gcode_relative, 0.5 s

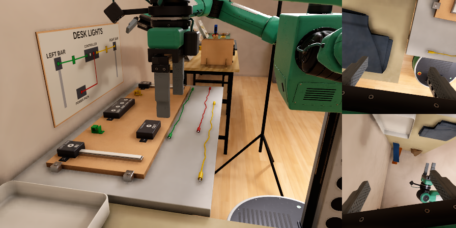R 608 135 346, 8 94 -32, -93 -4 -36, 110. L 425 565 280, 0 0 -100, 0 -100 0, 110. Base. Camera 331 992 425, 20 -91 -37, -98 -22 -1

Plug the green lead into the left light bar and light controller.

T1 G91 G1 X94.4 Y-81.9 Z-4.5 A11.1 B28.7 C-33.9 S110.0
